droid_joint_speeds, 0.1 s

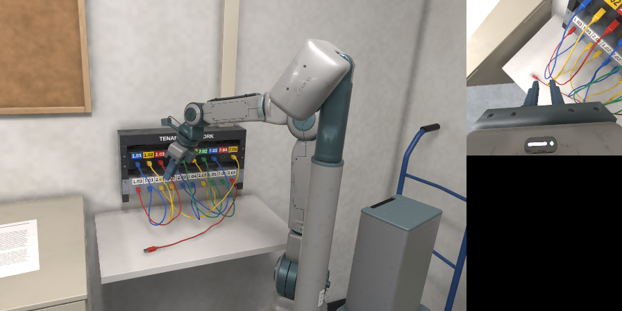R joints 65 10 80 101 -2 53 -20, 542 98 253, 36 24 -90, 55 -84 0, 22. Torso joints 374. Base. Camera -416 627 660, 74 -61 -30, -62 -78 5

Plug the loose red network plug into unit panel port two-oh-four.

[-0.09, 0.36, 0.29, 0.50, -0.07, -0.31, -0.77, 0.80, 0.001, 0.000, 0.000, 0.00]
